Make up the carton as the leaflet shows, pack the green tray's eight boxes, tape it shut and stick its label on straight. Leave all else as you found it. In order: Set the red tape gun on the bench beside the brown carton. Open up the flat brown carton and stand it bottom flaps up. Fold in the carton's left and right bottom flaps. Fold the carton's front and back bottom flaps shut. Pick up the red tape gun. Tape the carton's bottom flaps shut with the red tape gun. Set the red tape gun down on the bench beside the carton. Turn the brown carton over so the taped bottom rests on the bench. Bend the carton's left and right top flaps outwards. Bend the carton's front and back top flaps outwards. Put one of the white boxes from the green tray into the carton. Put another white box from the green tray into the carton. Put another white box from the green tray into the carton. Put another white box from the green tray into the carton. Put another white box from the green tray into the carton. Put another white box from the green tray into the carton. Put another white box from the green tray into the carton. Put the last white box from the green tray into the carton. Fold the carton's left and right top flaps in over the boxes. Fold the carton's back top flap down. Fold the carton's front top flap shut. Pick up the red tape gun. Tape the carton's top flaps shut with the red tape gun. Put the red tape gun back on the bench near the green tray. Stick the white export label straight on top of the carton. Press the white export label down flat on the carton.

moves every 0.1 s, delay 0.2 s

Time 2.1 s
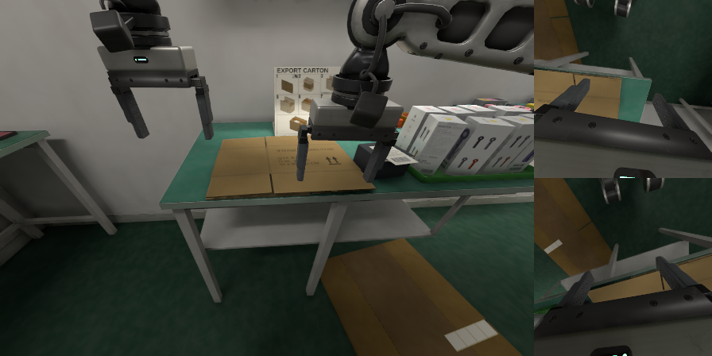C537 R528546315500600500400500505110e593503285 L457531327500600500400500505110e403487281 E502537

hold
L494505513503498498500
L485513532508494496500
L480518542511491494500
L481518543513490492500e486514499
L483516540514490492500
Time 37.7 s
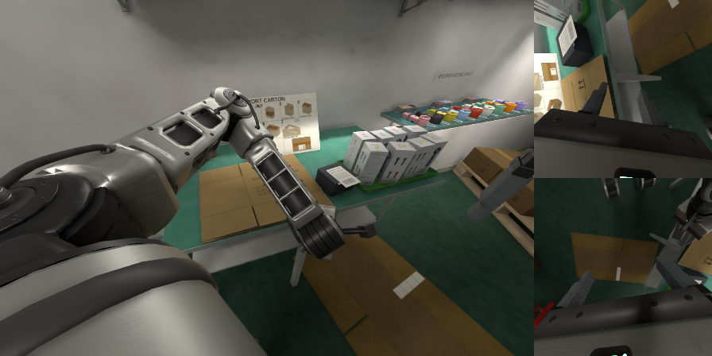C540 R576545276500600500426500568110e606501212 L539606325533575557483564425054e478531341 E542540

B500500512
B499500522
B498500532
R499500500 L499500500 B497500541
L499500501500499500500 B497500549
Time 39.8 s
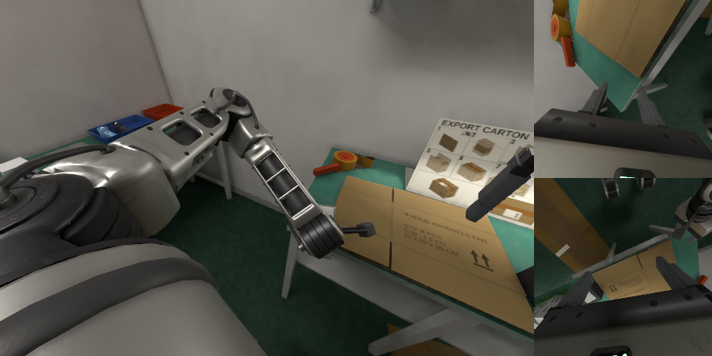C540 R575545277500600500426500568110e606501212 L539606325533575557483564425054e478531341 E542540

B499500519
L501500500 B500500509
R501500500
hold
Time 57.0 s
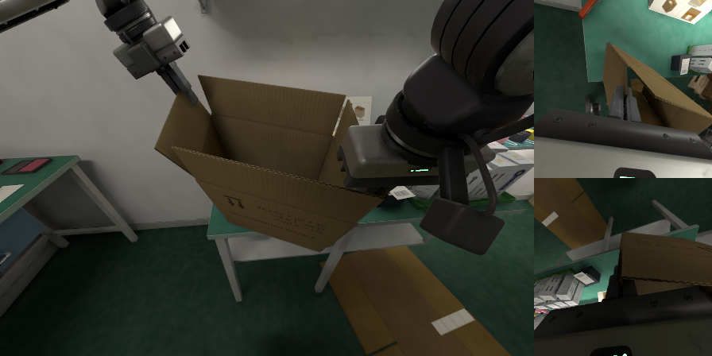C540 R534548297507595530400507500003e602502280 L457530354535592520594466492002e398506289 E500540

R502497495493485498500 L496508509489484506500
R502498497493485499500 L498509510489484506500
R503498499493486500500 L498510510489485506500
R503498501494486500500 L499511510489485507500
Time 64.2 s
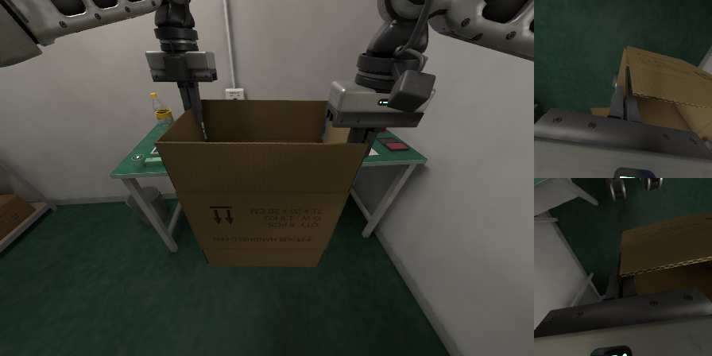C540 R534544312500600500400500501003e598507286 L459539348500599490600500499002e417501297 E500540

B476500505
B467500506
B459500508
B452499509
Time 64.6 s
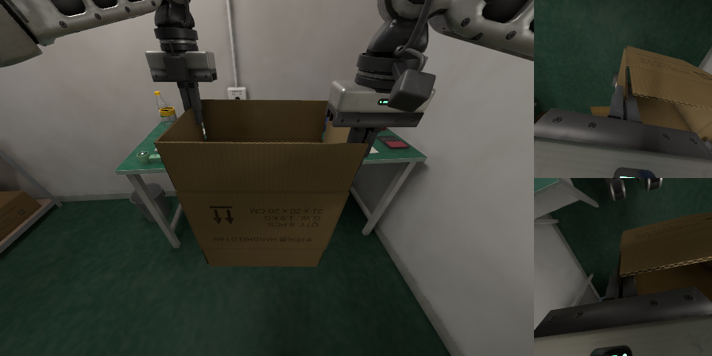C540 R534544312500600499400500501003e599507288 L459539348500599490600500499002e418501299 E500540

B446499510
B441499512
B437500513
B435500513
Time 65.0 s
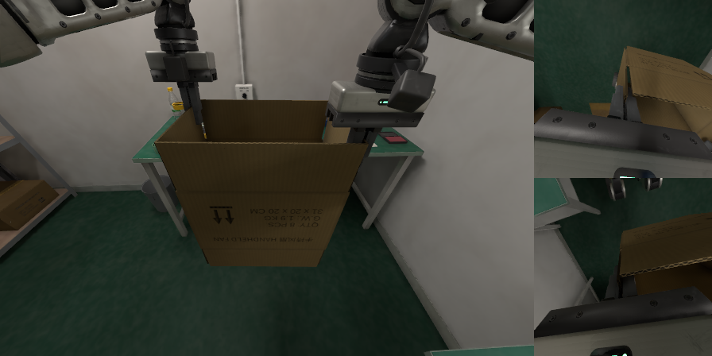C540 R534544312500600499400500501003e599507289 L459539348500599490600500499002e418501301 E500540

B433499513
B433499513
B433499513
B436499512
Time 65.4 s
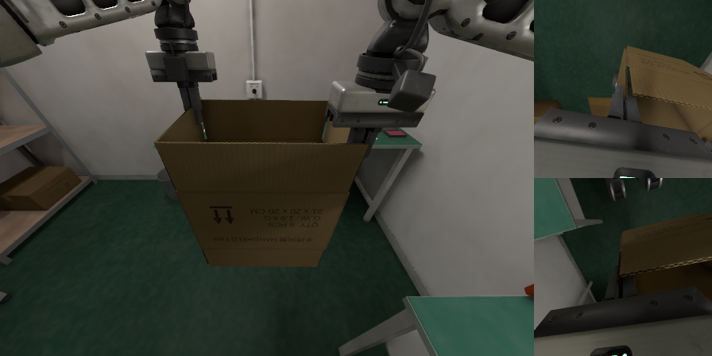C540 R534544312500600500400500501003e599507289 L459539348500599490600500499002e418501301 E500540

B439499512
B444500511
B449500510
B456500508
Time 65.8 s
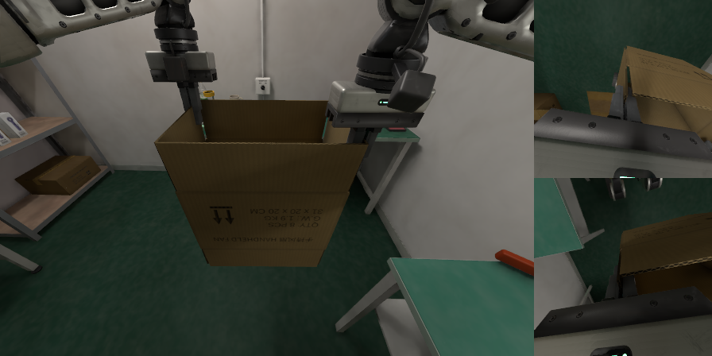C540 R534544313500600500400500501003e599507289 L459539348500599490600500499002e418501301 E500540

B464499507
B472499506
B480500504
B489500502
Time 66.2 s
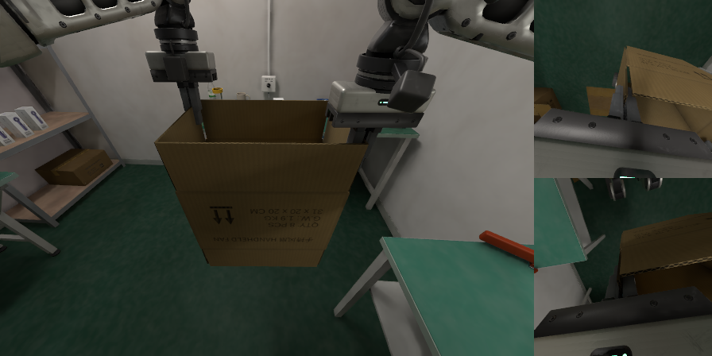C540 R534544313500600500400500501003e599507288 L459539348500600490600500499002e417501299 E500540

hold
hold
B500500500
B500500497
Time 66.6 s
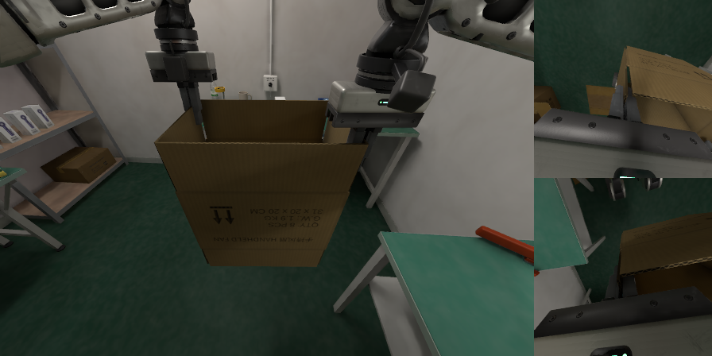C540 R534544312500600500400500501003e598507286 L459539348500599490600500499002e417501297 E500540

B501500491
B502500485
B503500478
B505500471
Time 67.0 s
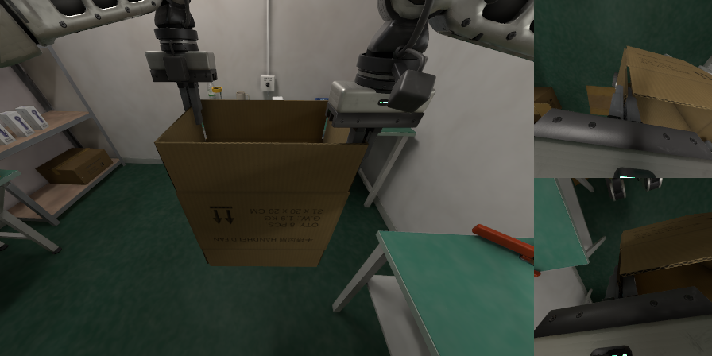C540 R534544312500600500400500501003e598507287 L459539348500599490600500499002e417501297 E500540

R501499499 L501500500 B506500465
R501500500 B507500460
L501500500 B508499454
B509499448
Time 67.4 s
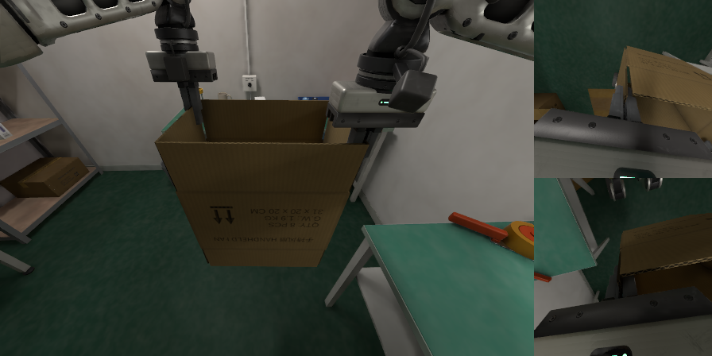C540 R534544312500600500400500501003e598507287 L459539348500599490600500499002e416501295 E500540

B510500443
B511500439
R500499500 B512499435
B512499431
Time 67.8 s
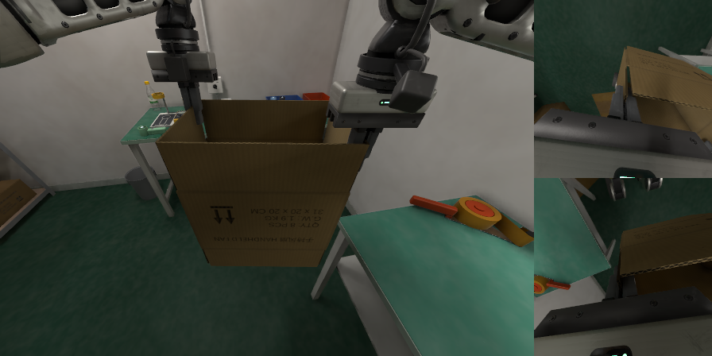C540 R534544312500600500400500501003e597507288 L459539348500599490600500499002e416501295 E500540

B513499427
L501499499 B514499424
B514499422
B514499420
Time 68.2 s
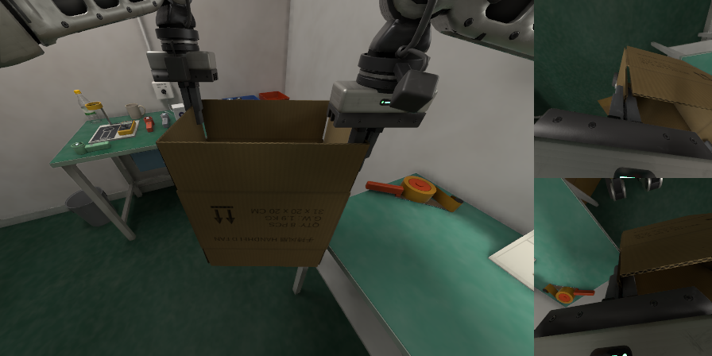C540 R534544312500600500400500501003e597507288 L459539348500599490600500499002e416501294 E500540

B514499418
B514499418
B515499418
R500500500501500501500 B515499418
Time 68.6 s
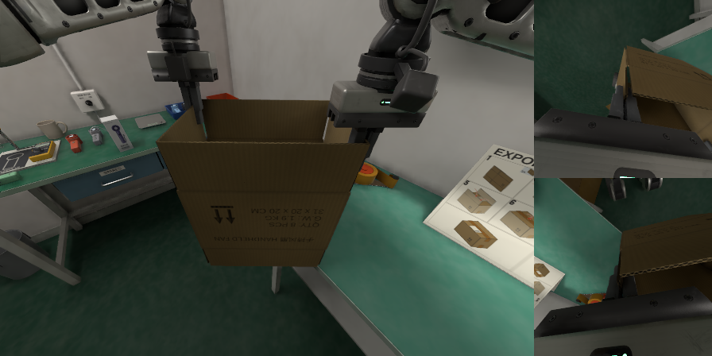C540 R534544312500600500400500501003e597507288 L459539348500599490600500499002e416500294 E500540

B514499418
B514499420
B514499422
B514499424
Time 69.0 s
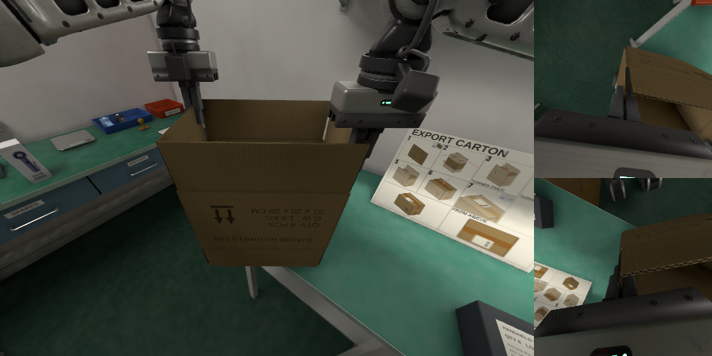C540 R534544312500600499400500502003e597508288 L459539348499599490600500499002e416500294 E500540

B513499427
B512499430
B511499434
R499499500 B511499439
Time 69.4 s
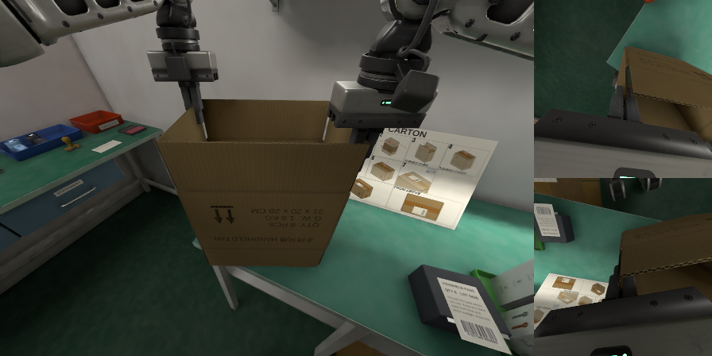C540 R534544312500600499400500502003e597508288 L459539348500599490600500499002e416500294 E500540

B510500444
L499500500 B509500448
L499500499 B508500453
B507499459
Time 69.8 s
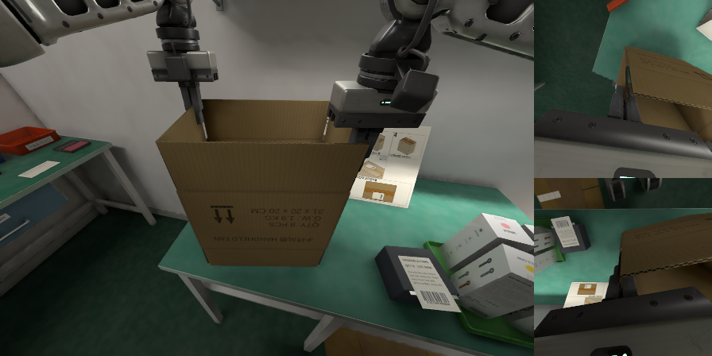C540 R534544312500600499400500502003e598508287 L459539348499599490600500498002e416500295 E500540

B506499465
B505500472
R499499500 L499500499 B504500478
B503500484
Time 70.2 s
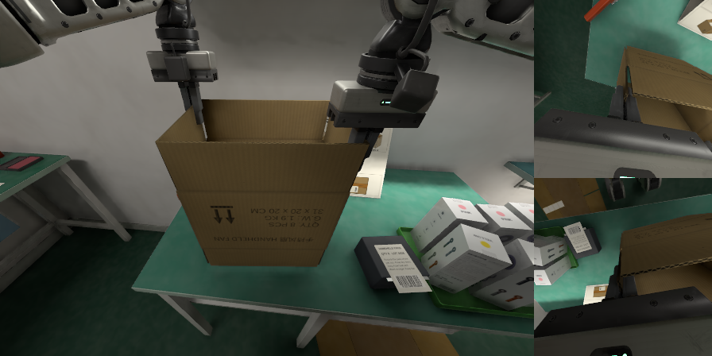C540 R534544312499600500400499502003e598508287 L459539348500599490600500499002e417501296 E500540

L499499499 B502500491
hold
hold
R499500500501500499500
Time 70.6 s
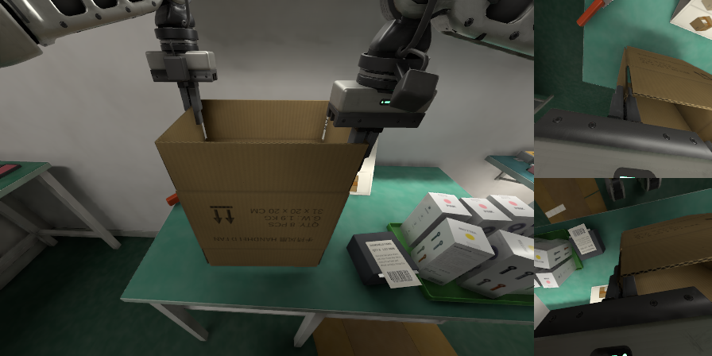C540 R534544312499600500400499501003e599508286 L459539348500599490600500499002e417501297 E500540

L500500500
hold
hold
R482502502501499500500 L481503500
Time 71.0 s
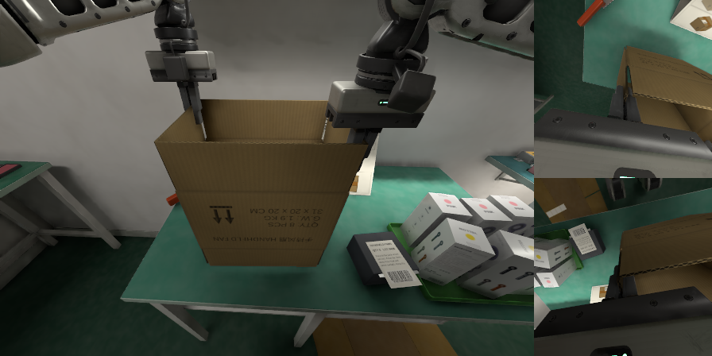C540 R534544312500600500400500502003e598507286 L459539348500599490600500499002e417501297 E500540

R464505505 L462506501500498500500
R455506507501498500500 L453508501
R459506506501498500500 L457507501500498500500
R472508504 L471508500
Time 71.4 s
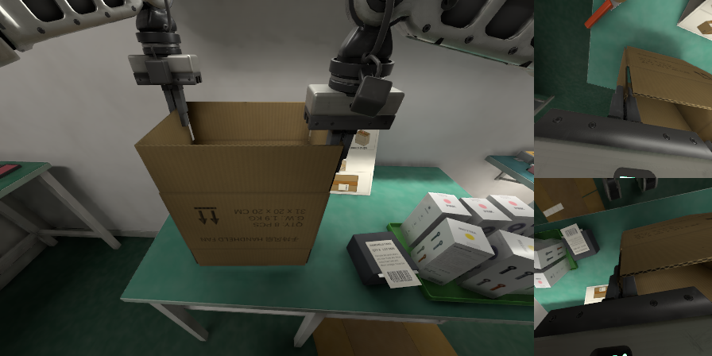C540 R524546314501600500400501500003e592507290 L448540349500600490600500500002e412502295 E500540

R485510502 L484509500
R494506501 L494506500
R499502500500500501540 L499502500500500501540
R500500500500500500540 L500500500500500500540
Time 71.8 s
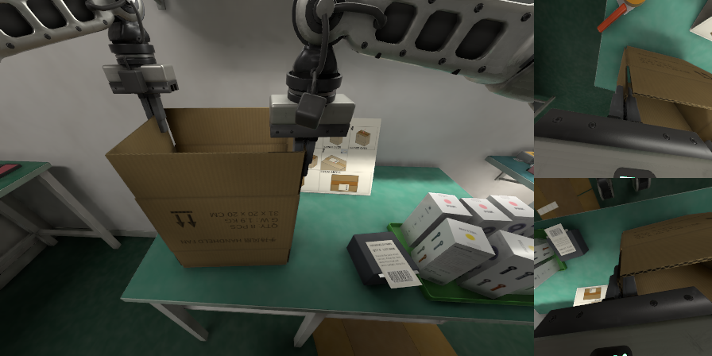C540 R513550316500600500400500499003e581507297 L436544349501600490600500501002e404505292 E500540

R500500500500499500540 L500500500500500500535
R500500500500499500514
hold
hold
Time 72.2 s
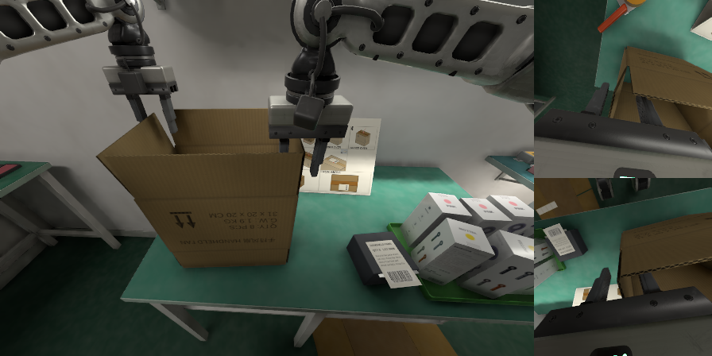C540 R512550316500600500400500498051e581507297 L436544349500600491600500501050e403505292 E500540

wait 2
R498494518e491495502 L497500482503499500500
R495488537e482494505 L495501465505499500500
R492485542e477495506 L493501459506500500500
R493487539 L494501462506500500500
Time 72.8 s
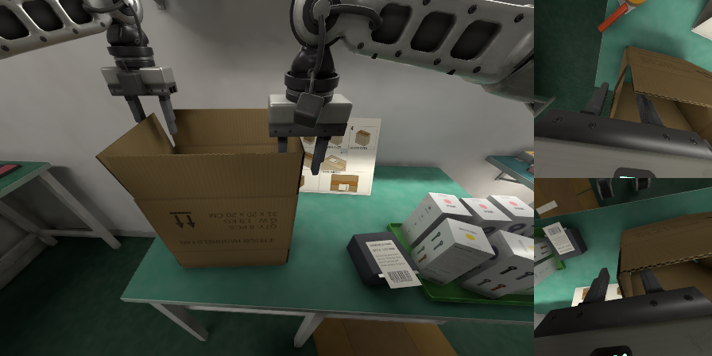C540 R512549319500600500400500498051e579506297 L436545346500600492600500501050e399505289 E500540

R497493525 L497500476
R496498508 L501499492
R485500501 L514497500
R473502500 L527496501
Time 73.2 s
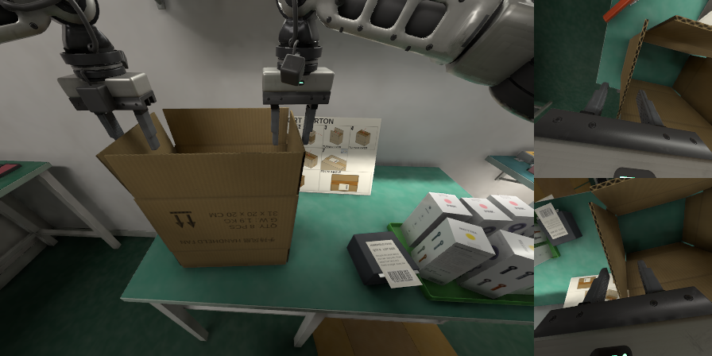C540 R510543334500600500400500498051e571505300 L433545331500600500600500502050e387506278 E500540

R468508499 L532499501e517489513
R469516499 L532504501e516493513
R475526500 L530511501e514499513
R482533501 L527517501e512502512
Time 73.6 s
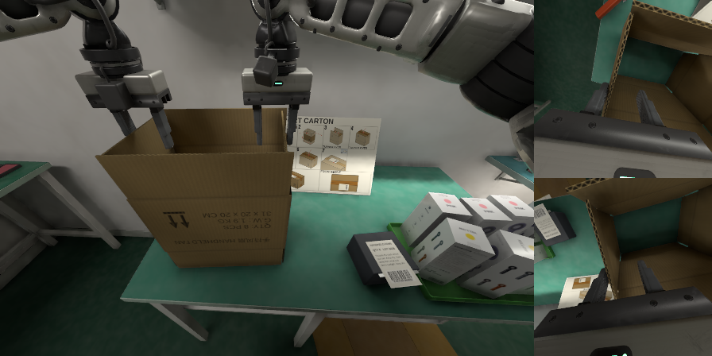C540 R501544335501600500400501499051e562505301 L443544331500600500600500502050e392504282 E500540

R489536503 L522524500
R496538505 L515532499
R503538506 L507536497
R509537505 L501536495
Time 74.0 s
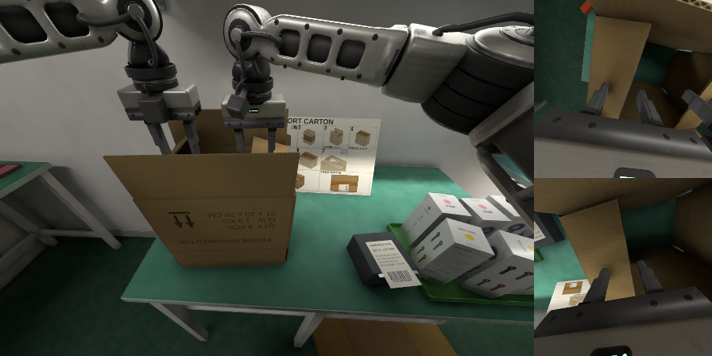C540 R492556335501600501400501498050e556510304 L454550331500600500600500502050e398504288 E500540

R516533504 L495535495
R521529502 L490535497
R516519501 L483532498
R506504500 L479527499
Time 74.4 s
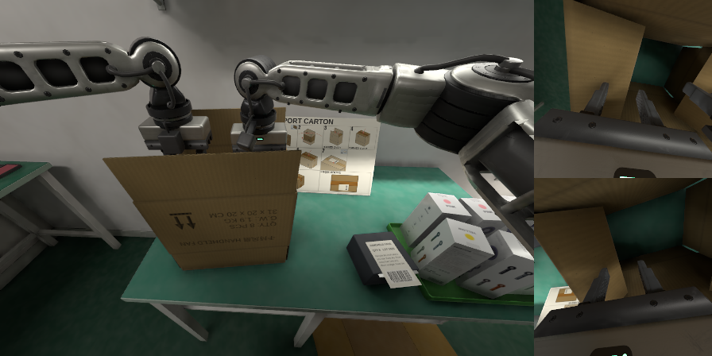C540 R495570337501600500400501498050e560517305 L456564330499600500600501502050e396510289 E500540

R496481500 L484517499
R491459501 L494504499
R489449500 L503481500
R489449499 L509460500e508480501
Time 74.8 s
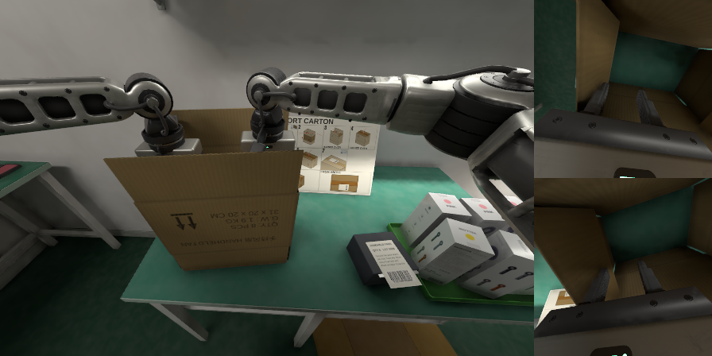C540 R498571337500600500400500498050e563518305 L449574329500600500600500502049e392515286 E500540

R496450499 L512450500e511475501
R504453500 L511450500
R505472500 L505454501
R501491500 L498460500
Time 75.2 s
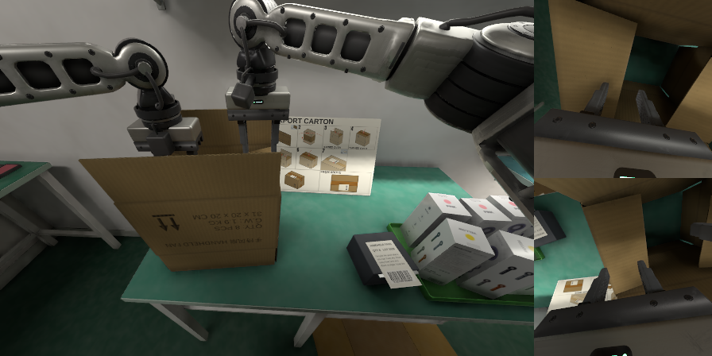C540 R494549337500600500400500498051e557507303 L453560329500600500600500502050e394508286 E500540

L495473500
L497486500
L499495500
hold
